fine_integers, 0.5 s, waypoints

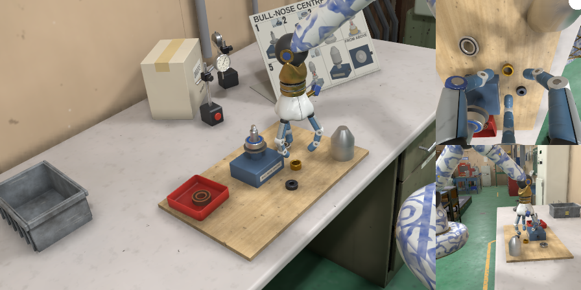R 493 -161 81, 0 0 -100, -64 77 0, 59, tips 0 -37 147, 32 19 147, -32 19 146. Base. Camera 190 803 736, 40 -75 -53, -91 -40 -12
49330,-16113,8134,-10593,29527,48,5857,0,-3711,14664,3242,1869,14680,-3211,1902,14626,0,0,0

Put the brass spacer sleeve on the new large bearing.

49328,-16122,6115,-10758,29479,-22,5871,0,-3718,14662,3259,1871,14679,-3219,1913,14620,-10,1,-1
